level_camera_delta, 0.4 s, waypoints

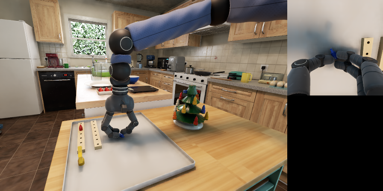R -91 305 492, -3 100 -1, -95 -3 -30, 2, tips 0 -14 158, 15 12 160, -15 8 159. Base. Camera 318, 1 26 97, 100 -3 0

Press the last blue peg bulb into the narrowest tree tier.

R496461498503499503499t500501499i500496498m500500500 B500500500
